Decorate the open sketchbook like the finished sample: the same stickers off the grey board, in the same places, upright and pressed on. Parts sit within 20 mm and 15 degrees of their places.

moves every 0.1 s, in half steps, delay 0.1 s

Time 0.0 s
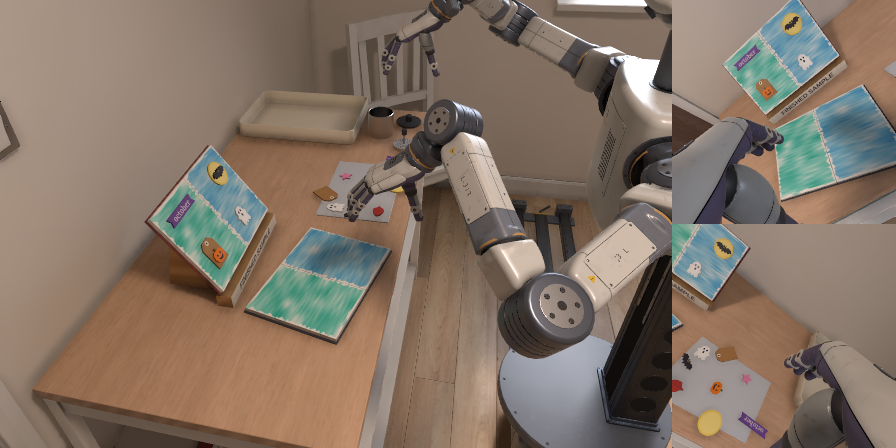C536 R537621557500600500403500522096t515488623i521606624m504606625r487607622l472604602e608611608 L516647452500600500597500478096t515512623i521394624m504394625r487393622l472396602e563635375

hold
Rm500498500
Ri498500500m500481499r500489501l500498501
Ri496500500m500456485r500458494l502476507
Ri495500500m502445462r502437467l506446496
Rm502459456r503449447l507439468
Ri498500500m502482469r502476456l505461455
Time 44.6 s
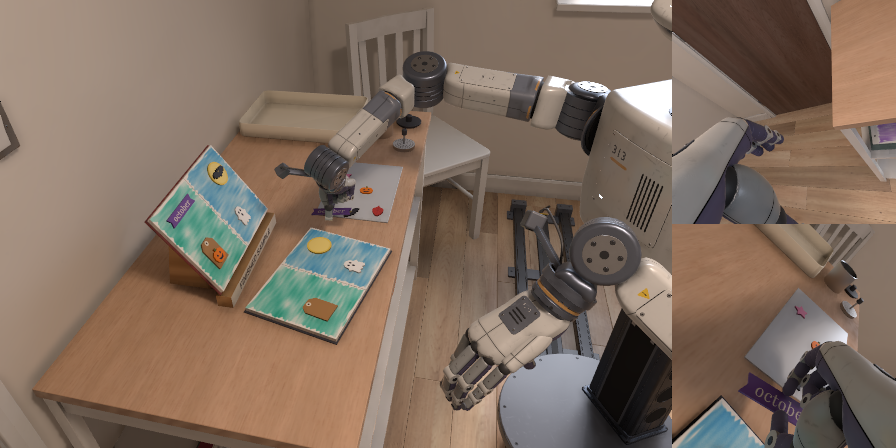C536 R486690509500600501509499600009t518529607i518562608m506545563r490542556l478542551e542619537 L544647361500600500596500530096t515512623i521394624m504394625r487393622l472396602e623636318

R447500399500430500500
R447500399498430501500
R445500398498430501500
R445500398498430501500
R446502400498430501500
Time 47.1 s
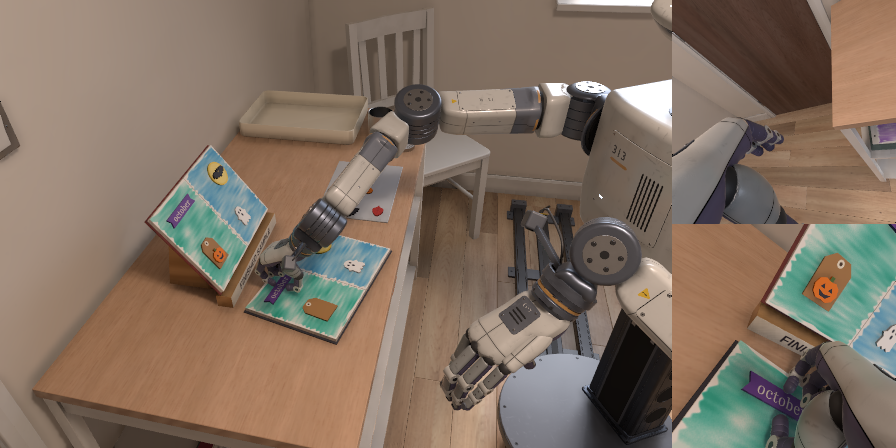C536 R462699457500600500409500543014t516526608i518565609m506545563r490542557l478541551e535625508 L544647361500600500596500530096t515512623i521394624m504394625r487393622l472396602e623636318

R503512498i500500499m500500506r500499507l501498506
R502512499m500499505r500499505l500499503
Rm500499504r500499505l500500503
R502504499l500500502
R502494499i500500501
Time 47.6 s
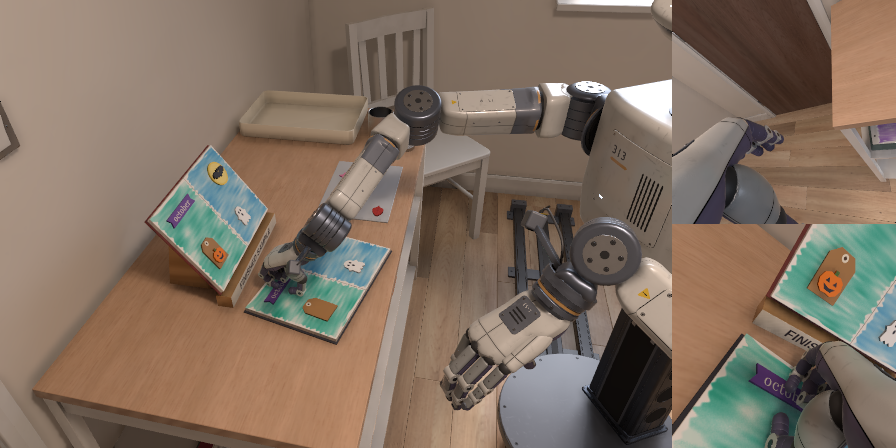C536 R463701456500600500410500543012t517528607i517566607m506543573r490540565l478539557e535626508 L544647361500600500596500530096t515512623i521394624m504394625r487393622l472396602e623636318

R500482500
R500482500
R500490500m500500501
Rl501500501
hold
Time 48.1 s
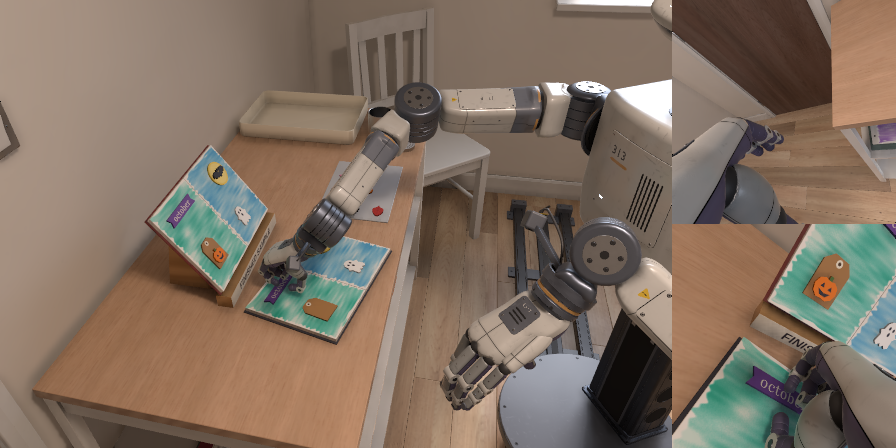C536 R463698456500600500409500543012t517528607i517566608m506543574r490540566l478539559e535624508 L544647361500600500596500530096t515512623i521394624m504394625r487393622l472396602e623636318

hold
R507488512500502500500t500498500i499502500
R515474526500504500500
R523460549500508500500i500502500
R534458568500512500500
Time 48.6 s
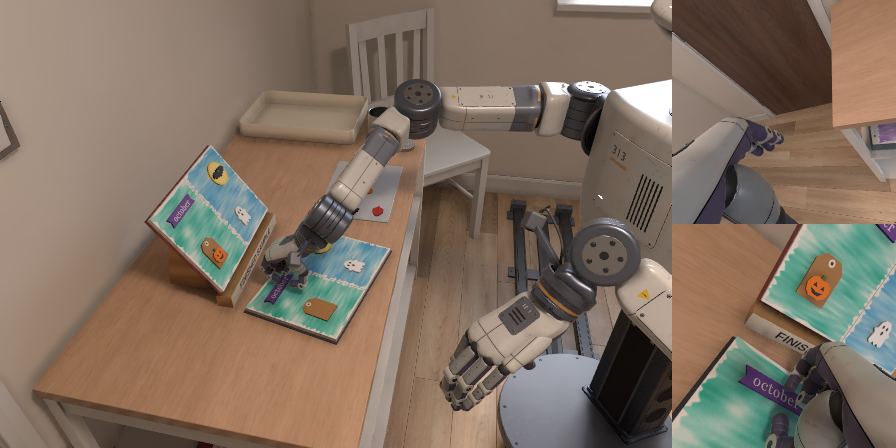C536 R464696458500600500410500544014t517527606i517567608m506543574r490540566l479539560e535623511 L544647361500600500596500530096t515512623i521394624m504394625r487393622l472396602e623636318

R544472585500514500500
R550490596500516500500
R551500602499518498500
R552502604501518497500
R551500602502518499500
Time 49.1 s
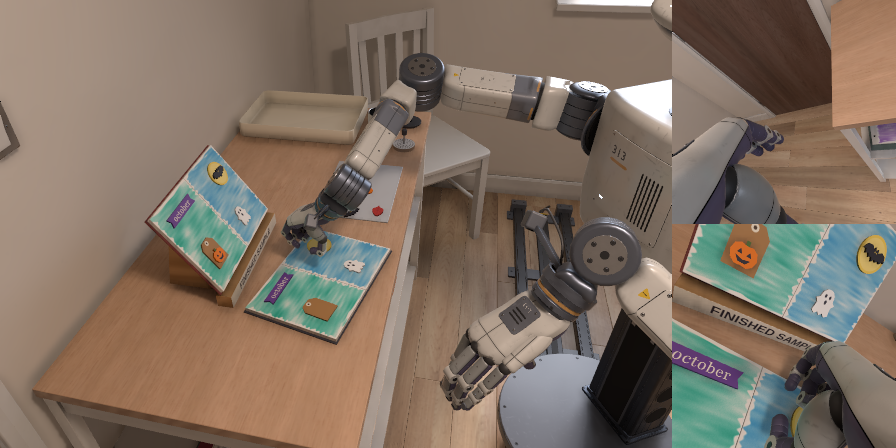C536 R475690479500600500416500555015t517526607i517568608m506543574r490540566l479539560e540617533 L544647361500600500596500530096t515512623i521394624m504394625r487393622l472396602e623636318

R552500599502518499500
R553500601500518500500
R553500601499518498500
R553500601499516498500
R552502599502516499500
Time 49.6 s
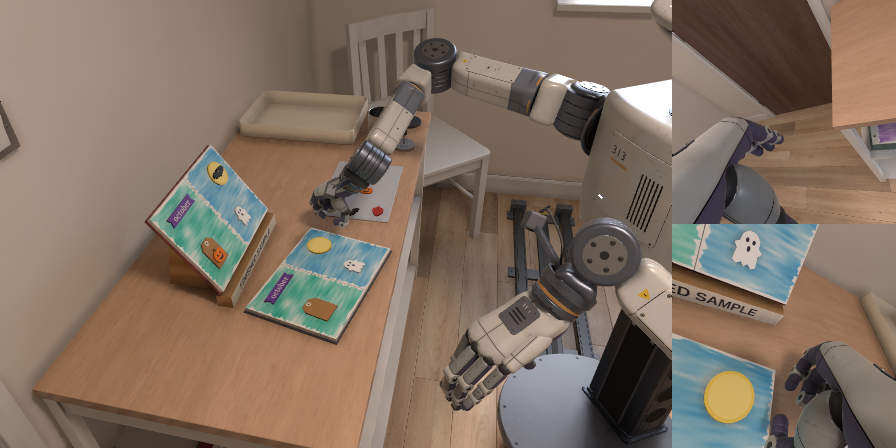C536 R488690505500600500426500567015t517526607i517568608m506543574r490540566l479539560e552617555 L544647361500600500596500530096t515512623i521394624m504394625r487393622l472396602e623636318

R546512589502516499500
R538524575502514499500
R526530554500510500500
R517528534500506500500
R509518516
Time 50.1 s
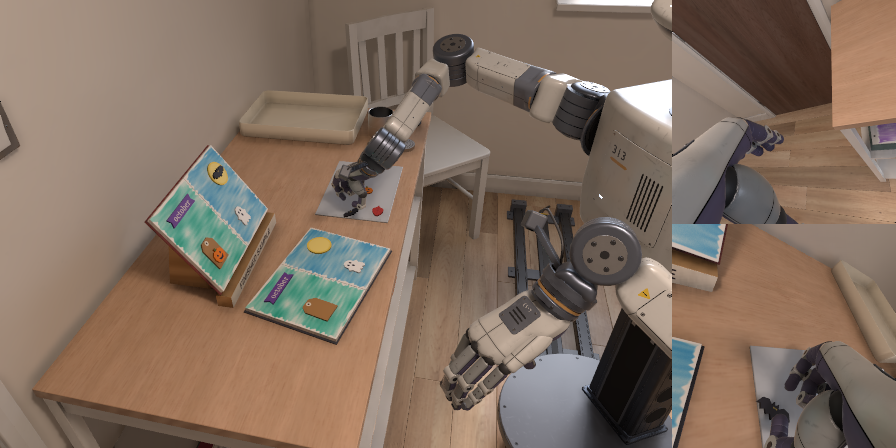C536 R499694526500600500435500576015t517526607i517568608m506543574r490540566l479539560e565620569 L544647361500600500596500530096t515512623i521394624m504394625r487393622l472396602e623636318

hold
hold
hold
R500516500e495496496
R498530501
